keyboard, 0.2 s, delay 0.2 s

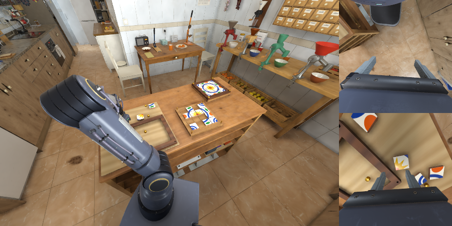R -286 592 420, 1 100 0, -98 1 22, 56. L -461 343 -175, 0 100 0, -20 0 -98, 110. Base. Head -79 47. Camera 666, 0 73 68, 100 0 0

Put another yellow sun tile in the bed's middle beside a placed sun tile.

R> a2 f2
